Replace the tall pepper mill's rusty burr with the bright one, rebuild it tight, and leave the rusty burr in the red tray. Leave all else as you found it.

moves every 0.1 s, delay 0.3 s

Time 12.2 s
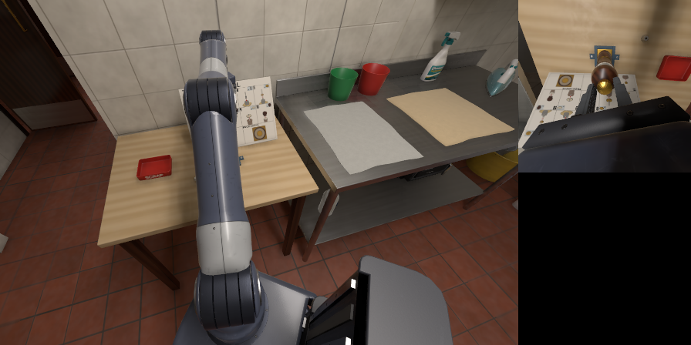C549 R472620430500600500412500452034e482560347

R500499499500555500500
R500499499500554500500
R500500499500554500500
R500500499500554500500
R500499499500555500500
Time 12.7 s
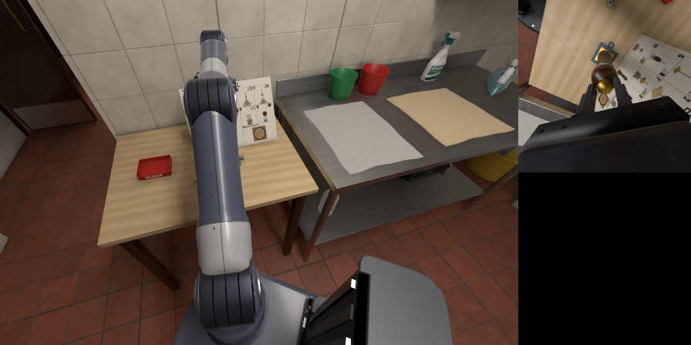C549 R472620430500600500414500552034e482560347

R500499498500555501500
R500499499501554501500
R500499499500554500500
R500499499500554500500
R500499499500555500500
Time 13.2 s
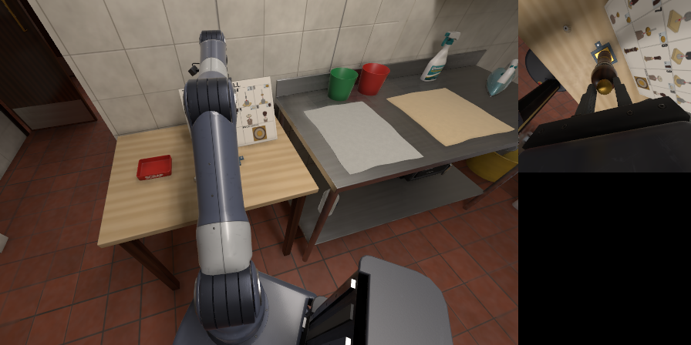C549 R472620430500600500501500600034e482560347

R500499499500555500500
R500499499500542500500
R500499499500520500500
hold
hold
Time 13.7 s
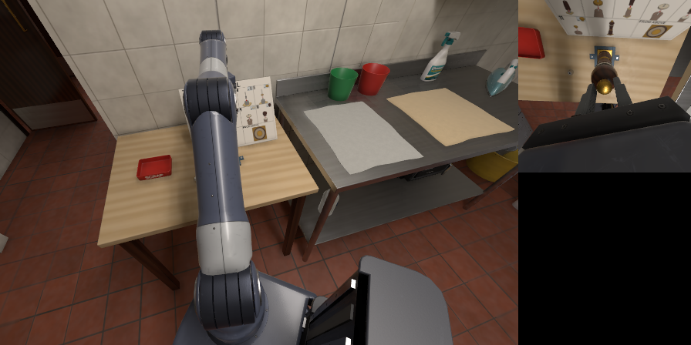C549 R472620430500600500587500550034e482560347

R500500499500500500466
hold
hold
hold
hold
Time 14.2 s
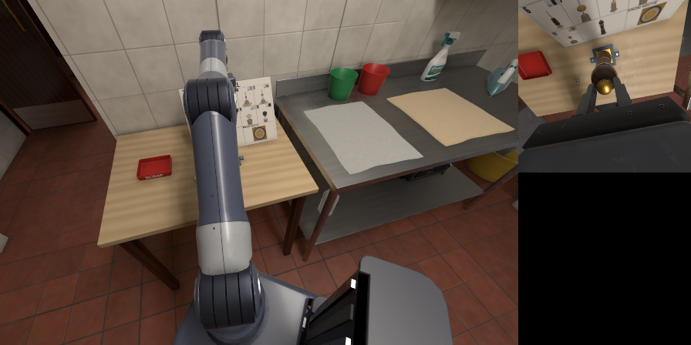C549 R472620430500600500594500533030e482560347

hold
R501499499501477500500
R501499499501453500500
R501499499500446500500
R500499499500446500500
R500499499501445499500
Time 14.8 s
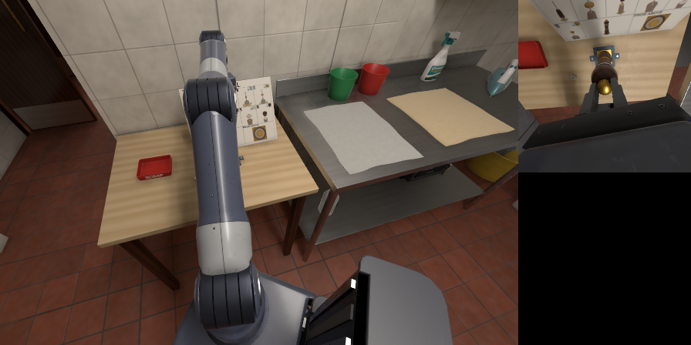C549 R472620430500600500583500555025e482560347

R500499499501446499500
R501499499500446500500
R501499499500446500500
R500499499501445500500
R500499499501445499500
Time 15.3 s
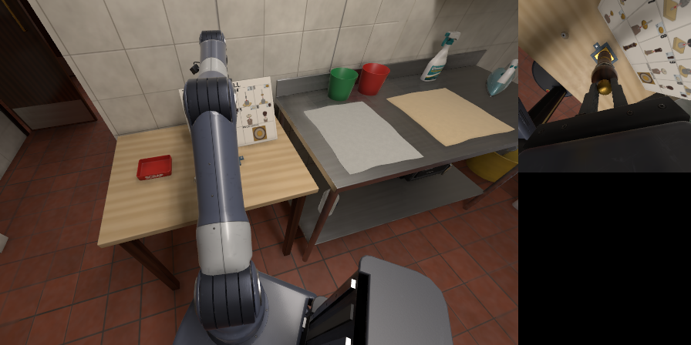C549 R472620430500600500495500600025e482560347

R500499499501446499500
R501499499500445500500
R501499499500446500500
R500499499500446500500
R500499499500445499500
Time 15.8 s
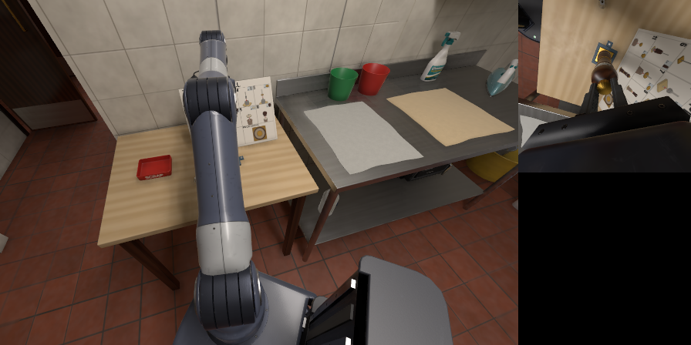C549 R472620430500600500411500546025e482560346

R500499499500446499500
R501499499500445500500
R501499499501446499500
R500499499501445499500
R500499499501445499500
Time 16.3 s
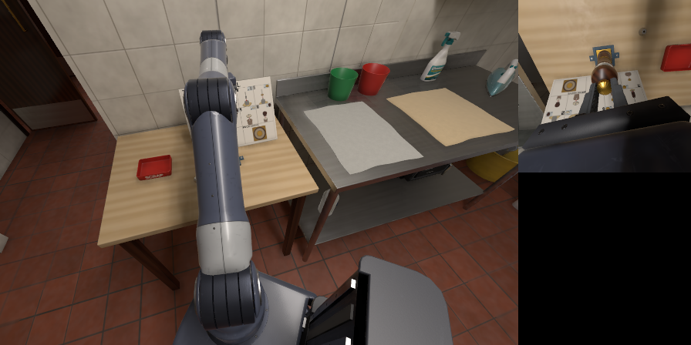C549 R472620430500600499415499447025e482560347

R500499499501446499500
R500499499501446499500
R500499499500445500500
R500499499500445500500
R500499499501445500500
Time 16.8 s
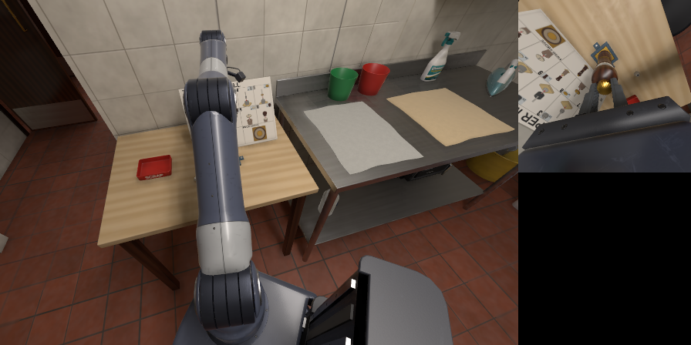C549 R472620430500600500503500400025e482560347

R500499499501446500500
R500499499501446500500
R500499499501449500500
R500499499500469500500
hold
